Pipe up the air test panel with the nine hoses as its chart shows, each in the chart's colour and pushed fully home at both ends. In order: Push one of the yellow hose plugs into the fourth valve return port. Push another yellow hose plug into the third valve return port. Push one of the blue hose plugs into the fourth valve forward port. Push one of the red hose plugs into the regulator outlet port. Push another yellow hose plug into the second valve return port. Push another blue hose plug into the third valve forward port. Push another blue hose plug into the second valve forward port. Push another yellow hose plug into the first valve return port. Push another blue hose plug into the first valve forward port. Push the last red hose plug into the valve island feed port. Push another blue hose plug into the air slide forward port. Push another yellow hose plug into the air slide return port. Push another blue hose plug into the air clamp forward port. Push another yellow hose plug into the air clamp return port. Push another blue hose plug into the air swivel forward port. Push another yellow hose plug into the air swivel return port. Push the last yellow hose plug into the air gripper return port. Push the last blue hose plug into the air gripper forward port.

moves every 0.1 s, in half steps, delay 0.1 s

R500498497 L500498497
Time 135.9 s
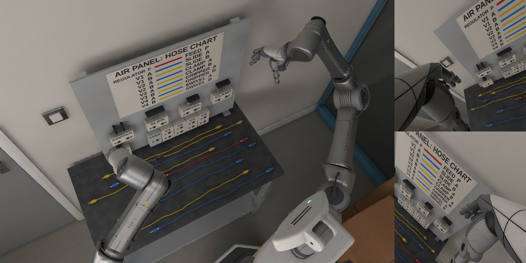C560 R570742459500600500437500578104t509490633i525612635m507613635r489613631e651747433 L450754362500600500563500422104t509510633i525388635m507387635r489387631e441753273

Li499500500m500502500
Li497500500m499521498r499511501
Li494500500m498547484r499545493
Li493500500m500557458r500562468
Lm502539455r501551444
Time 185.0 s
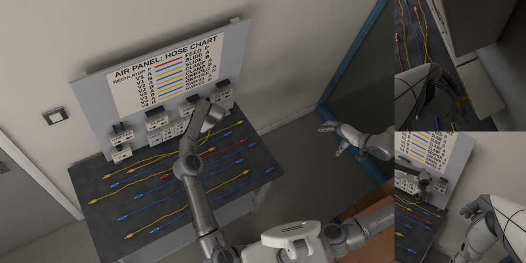C560 R645800416473596512458478588104t509490633i525612635m506613635r489613631e731811358 L522883486528582550578450538013t516470622i518428624m507453579r489457571e498816392

L510472464502514506500
L517472461502522509500
L526472462502528509500m500500501
L531478465503532510500
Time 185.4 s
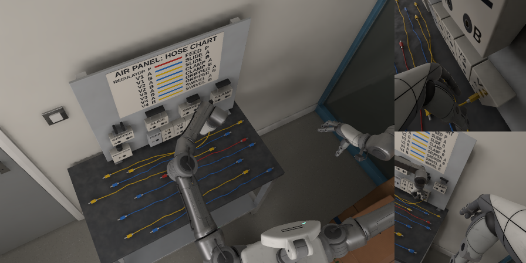C560 R645800415473596512458477588104t509490633i525612635m506613635r489613631e731811358 L525878479530582548583453529013t516470622i518428624m507453579r489457571e492809388

L536480469504534512500
L540484476504534512500
L543486484503534510500
L545492489502534512500
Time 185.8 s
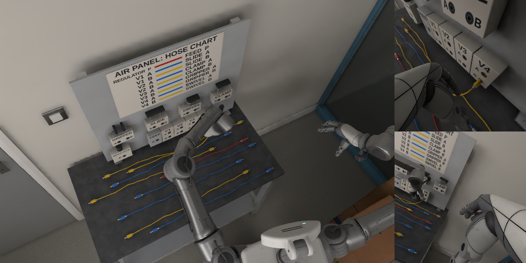C560 R645800415473596512458477588104t509490633i525612635m506613635r489613631e731811359 L533874473534584543592460505013t516470622i518428624m507454580r489457571e490802385

L546494497503534513500
L548498503504534512500
L547502508504534512500
L544506513504534512500
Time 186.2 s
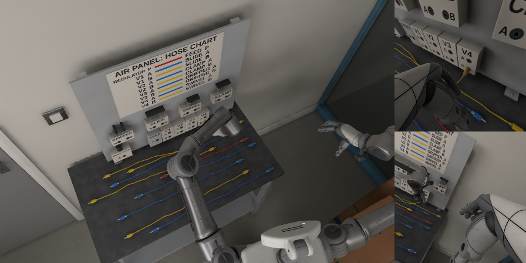C560 R645800415473596512458477588104t509490633i525612635m506613635r489613631e731811359 L544873472536586535593469480013t516470622i518428624m507454580r489457571e494801386

L542510518504534512500
L539512523506534511500
L538514526506534511500
L535516528506532511500
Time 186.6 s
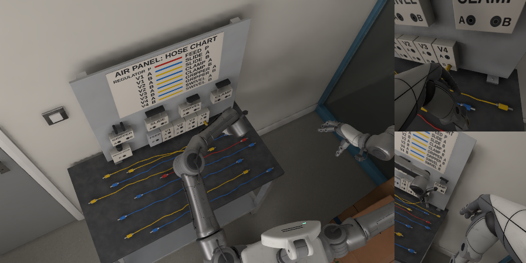C560 R645800415473596512458477588104t509490633i525612635m506613635r489613631e731811359 L553876476537589528587478456013t516470622i518428624m507454580r489457571e500803389

L532518531506532511500
L528522532504534512500
L525524534504534512500
L522526537506534511500
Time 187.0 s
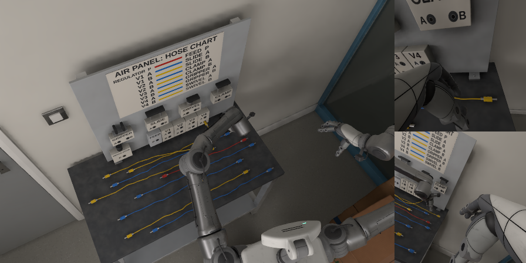C560 R645800415473596512458477588104t509490633i525612635m506613635r489613631e731811359 L561880483535591521574487434013t516470622i518428624m507454580r489457571e506808392

L519530536506534511500
L513532536507530509500
L510532535506524508500
L505526529505518506500
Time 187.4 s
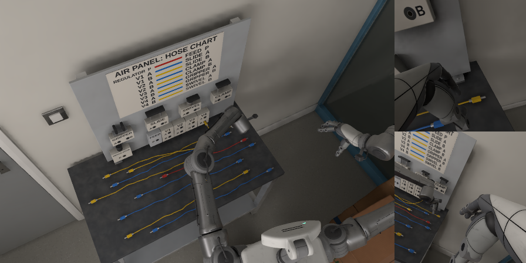C560 R645800415473596512458477588104t509490633i525612635m506613635r489613631e731811359 L565887491531594516556495417013t516470622i518428624m507454580r489457571e510816395

L501520520502512503500
L500508510503506500500
hold
hold
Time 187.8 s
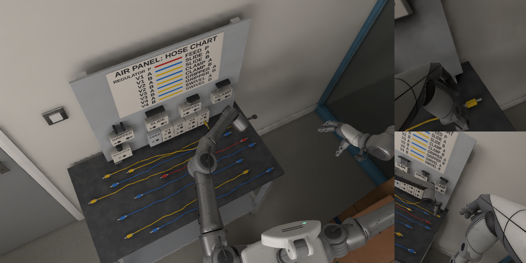C560 R645800415473596512458477588104t509490633i525612635m506613635r489613631e731811359 L566892496529595514547498412013t516470622i518428624m507454580r489457571e514822397

L498498497
hold
L500500497
L504504499
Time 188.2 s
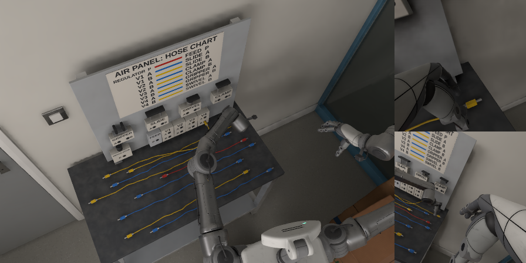C560 R645800415473596512458477588104t509490633i525612635m506613635r489613631e731811359 L566892496530594515547499412013t516470622i518428624m507454580r489457571e513822397

L507512502
L510520503500502500500
L512524503
L510524503
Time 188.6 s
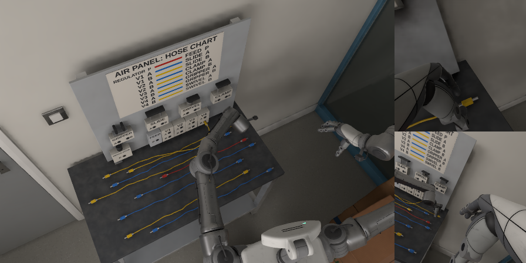C560 R645800415473596512458477588104t509490633i525612635m506613635r489613631e731811359 L568895497530594514547499412013t516470622i518428624m507454580r489457571e516825398

L507520499
L504512499
L502506499
hold
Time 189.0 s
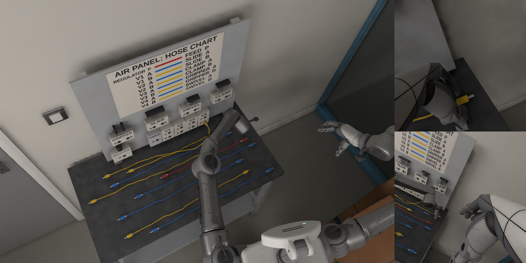C560 R645800415473596512458477588104t509490633i525612635m506613635r489613631e731811359 L570899498530594515547499412013t516470622i518429623m507454580r489457571e518828398

L500506497i500500501
Lt500499500i500501500
Lt500495499i500504499m500499498r500500498
Lt501488497i502511496m500500497r500500497
Lt502478493i504520491m500500496r500500497
Lt503471488i506526485m500500497r500500497
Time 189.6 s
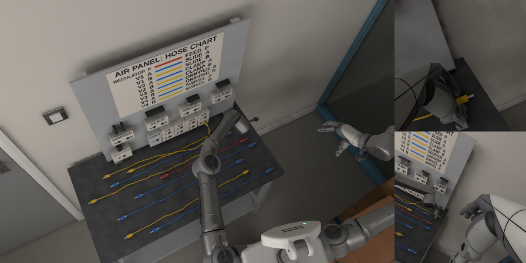C560 R645800415473596512458477588104t509490633i525612635m506613635r489613631e731811359 L570899498530594514547499412006t517465620i519434621m507453578r489457569e518828398

Lt502475489i504522487m500500497r500500497
Lt502477491i504521489m500500497r500500497
L499502498t502479492i504520490m500500497r500499497
L499500498t502478491i504520489m500500497r500499497
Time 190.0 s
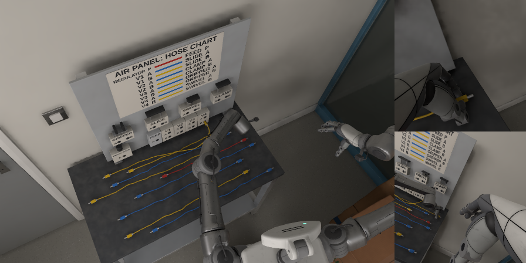C560 R645800415473596512458477588104t509490633i525612635m506613635r489613631e731811359 L570899498530594514547499412000t518460620i519438620m507453574r489457566e518828398

Lt502477490i504521488m500500497
Lt502476489i505521487m500499497r500499498
Lt502476489i504522487
Lt502475488i504522486r500499499
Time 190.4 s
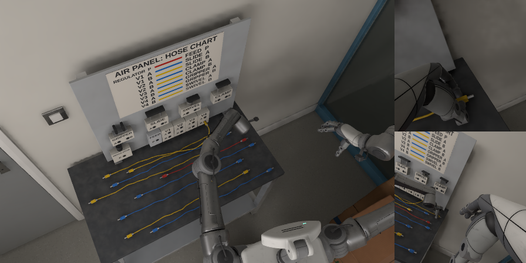C560 R645800415473596512458477588104t509490633i525612635m506613635r489613631e731811359 L570899498530594514547499412000t518460620i519438621m507453570r489455562e518828398

Lt502475488i505523486m500499499r500499499
Lt503474488i505524485r500499499
Lt502477489i504521487r500499499
L499498496t502480492i504518490m500500499
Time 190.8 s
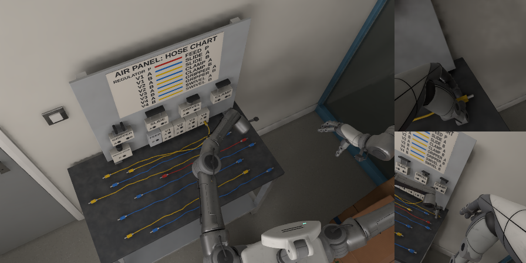C560 R645800415473596512458477588104t509490633i525612635m506613635r489613631e731811359 L570899498530594514547499412000t518460620i519438621m507451568r489454561e518828398

L499492493t501483493i503516492
L500482487500498497500t501484494i503514493
L498468481498494494500t501488495i502511494
L493458472497488490500t500494497i499506497m500499499r500499499
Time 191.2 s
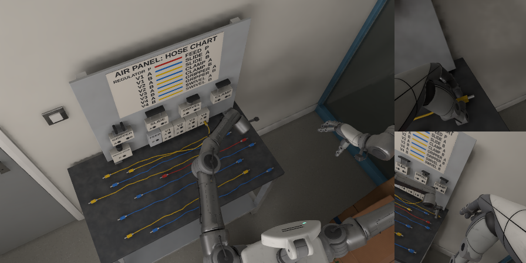C560 R645800416473596512458478588104t509490633i525612635m506613635r489613631e731811359 L571897497530594515547498412000t518460621i521438622m507451568r489453560e517826398

L488454466496482485500t500495498i499505498
L483452462493478482500t500493497i500506497
L479452461492474481500t500491497i501507496m500501501r500501500
L474456462491472479500t501490496i502509495
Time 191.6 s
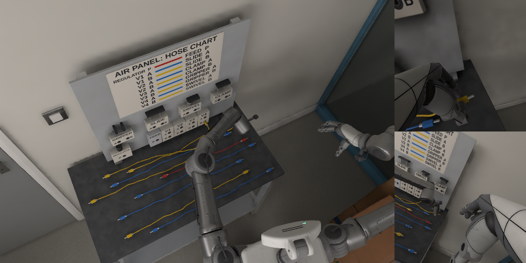C560 R645800415473596512458477588104t509490633i525612635m506613635r489613631e731811359 L569888490538591516558491419001t518461621i519438622m507450567r489452559e510818396

L472464461491472479500t501488495i502510494e465472485
L466468461491472479500t501487495i502511494e459474481
L462470462491472476500t501485495i502514494e454482481
L460474463491472476500t501485495
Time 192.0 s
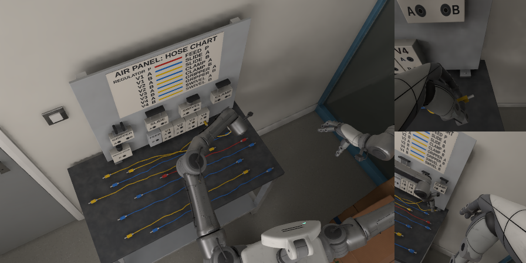C560 R645800415473596512458477588104t509490633i525612635m506613635r489613631e731811359 L563880483548585521571477434000t518461621i519438621m507452568r489454560e501810391

L457480462491474479500t502485494
L456482464491474479500t502485493
L454486465491472476500t501485493i503514492
L451490465491472476500t501485493
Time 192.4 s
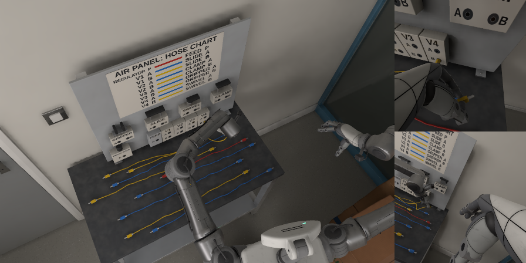C560 R645800415473596512458477588104t509490633i525612635m506613635r489613631e731811358 L555875475557578527578461451000t518460622i519438623m507452568r489454560e489807386

L450494466493472478500t501485493
L448496467491472479500t501485494
L449498469491472479500t501485494
L448502470493474478500t501485494
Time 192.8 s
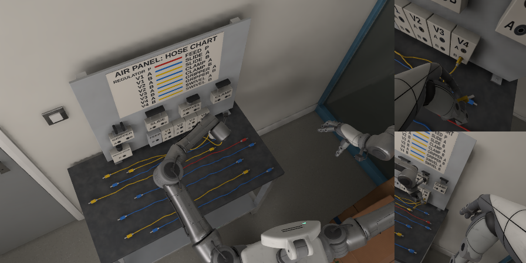C560 R645800415473596512458477588104t509490633i525612635m506613635r489613631e731811358 L545873469562569536578445471000t518460622i520438623m507452568r489454560e478807379

L448506473493474478500t501485493
L449508474493472478500t501486494i502513493
L448510477493472478500t501488495i502512494
L447514481493472478500t501493497i501507497
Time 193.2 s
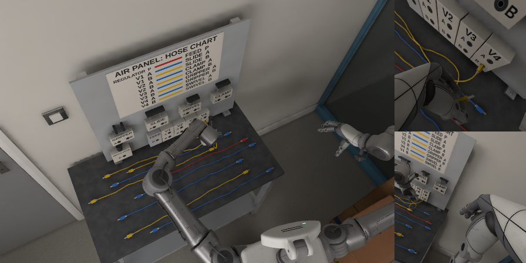C560 R645800415473596512458477588104t509490633i525612635m506613635r489613631e731811358 L534874463564561546572432490000t518460622i520438623m507452568r489454560e468809372

L449518487493474478500t500494498i500505498e470518475
L451522496493474478500t500494498
L453526505493474478500
L457526514494474479500t500492497i501507496
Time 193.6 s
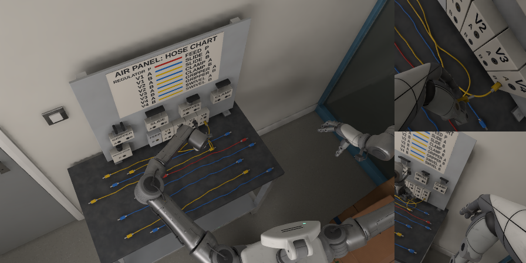C560 R645800415473596512458477588104t509490633i525612635m506613635r489613631e731811358 L523878461563553557560420509000t518461622i519438623m507452568r489454560e460813365

L459524522493476482500t501491496i502509495
L466520527496482485500t501489496i502510495
L474514528497486490500t501487495i502512494
L482508525498492494500t501486494i502514493
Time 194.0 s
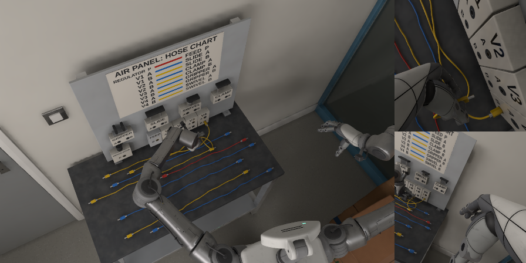C560 R645800415473596512458477588104t509490633i525612635m506613635r489613631e731811358 L514883467559548565546414522000t518461622i519438623m507452568r489454560e458819365

L487502518t502485493i503514492
L492500512t502483493i503516492
L495498504t501487495i502512494
Lt501492498i501507497
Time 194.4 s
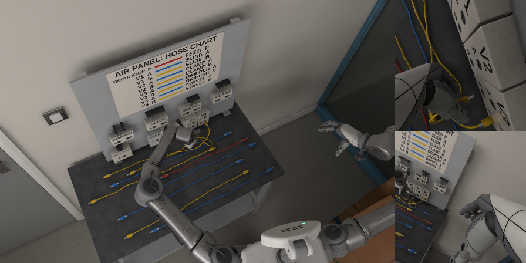C560 R645800415473596512458477588104t509490633i525612635m506613635r489613631e731811358 L511885472558547566542413524000t518460622i520438623m507452568r489454560e459822367

L499498498502498499500t501493497
Lt501493497
Lt501493497
hold
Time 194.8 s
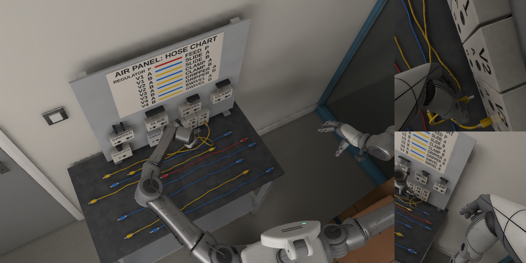C560 R645800415473596512458477588104t509490633i525612635m506613635r489613631e731811358 L511885472558546567542412524000t518461622i519438623m507452568r489454560e459822367

L499496498
L497496502
L496496508498502501500
L495498509497502500500
L493498511
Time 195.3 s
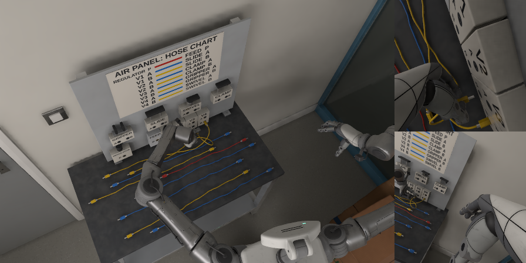C560 R645800415473596512458477588104t509490633i525612635m506613635r489613631e731811358 L510884473558547566542413525000t518461622i519438623m507452568r489454560e460822368

L492498512
L493498511
L496498508
L497498505
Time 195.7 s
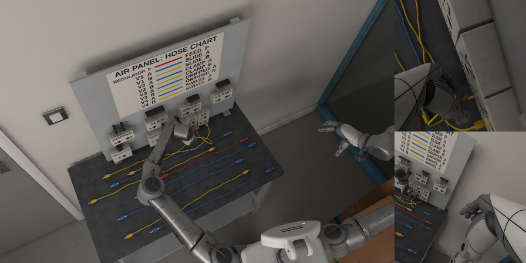C560 R645800415473596512458477588104t509490633i525612635m506613635r489613631e731811358 L509884476559547566542413525000t518461622i519438623m507452568r489454560e461824369

hold
Lt501491497i501508496
Lt501489496i501510495
Lt501488495i502512494
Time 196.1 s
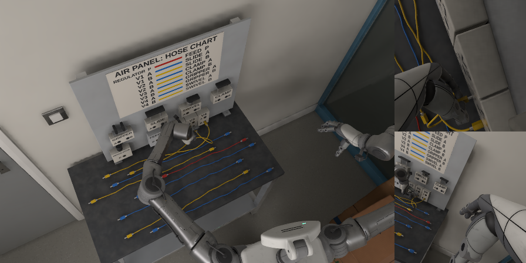C560 R645800415473596512458477588104t509490633i525612635m506613635r489613631e731811358 L508884476559547566542413525000t518461622i519438623m507452568r489454560e462824370

Lt502481492i504517490m500500501r500500501
L498498501t504472485i506526482
Lt504469483i507528480
L500498503t504469483
L498500504t504469483i507529479m500500499
L495498507t504469483
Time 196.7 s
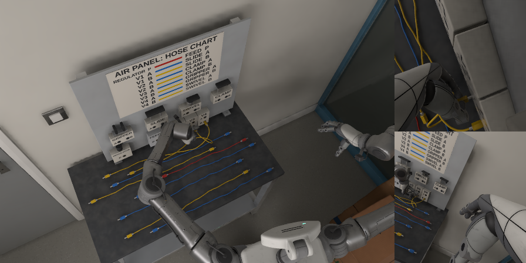C560 R645800415473596512458477588104t509490633i525612635m506613635r489613631e731811358 L508884477559547566542413525000t518460622i519438623m507452568r489453561e462824370

L495498509t504469482
L494500512t504469483
L492498512t504469483
L488498514t504469483
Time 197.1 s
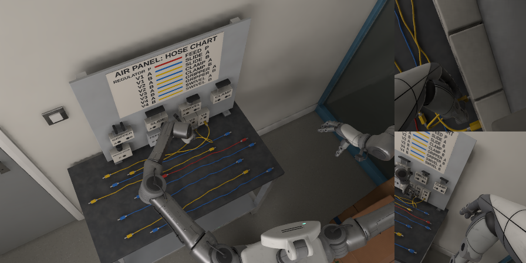C560 R645800415473596512458477588104t509490633i525612635m506613635r489613631e731811359 L508884478559547566542413525000t518459622i519438623m507452568r489453561e463825371

L490500516t504470483
Lt504470483i507529480
L495498507t504469483
L498498501t504469483
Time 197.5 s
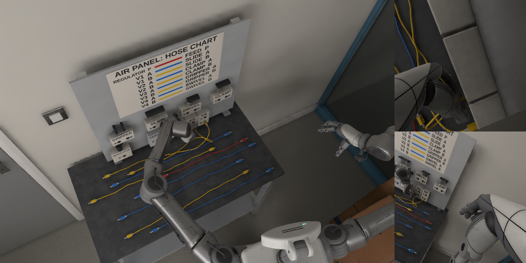C560 R645800415473596512458477588104t509490633i525612635m506613635r489613631e731811359 L507884479559547566542413525000t518459622i519438623m507452568r489453561e463826372

L499498498t504469483
L500498497t504470483
Lt504469482
Lt504469482
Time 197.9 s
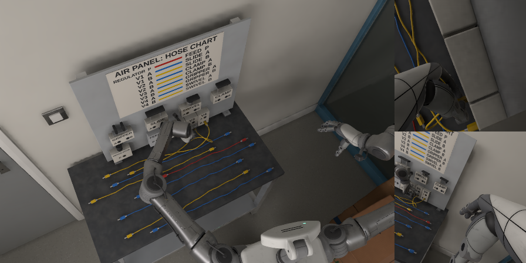C560 R645800416473596512458478588104t509490633i525612635m506613635r489613631e731811359 L507884479559547566542413525000t518459622i519438623m507452568r489453561e463825371

Lt504469483
Lt502481491i504519489
Lt500497499i500504499
Lt500501500i500499500
hold
Lt500501500i500499500
